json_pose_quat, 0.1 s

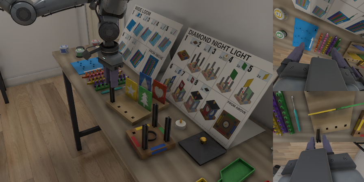R 410 -216 113, 0 0 -100, 0 -100 0, 28. L 591 57 203, 0 0 -100, 0 -100 0, 94. Base. Camera -36 -915 592, 53 65 -54, 77 -63 0
{"right": {"position": [0.410, -0.216, 0.113], "rotation": [0.002, -1.000, -0.002, 0.001], "gripper": 0.028}, "left": {"position": [0.591, 0.057, 0.203], "rotation": [0.000, 1.000, 0.000, 0.000], "gripper": 0.094}, "base": [0.000, 0.000, 0.000]}

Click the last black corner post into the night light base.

{"right": {"position": [0.410, -0.216, 0.097], "rotation": [0.002, -1.000, -0.002, 0.000]}}
